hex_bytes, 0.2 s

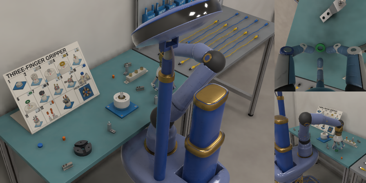R 151 1144 1521, 0 100 0, -75 0 66, 34, tips 0 -25 132, 22 13 132, -22 12 132. Base. Camera 1170, 1 61 80, 100 -1 0

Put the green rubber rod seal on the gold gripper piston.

7F980B88A7F77F77F2C2A800800800800800800800800800800800800
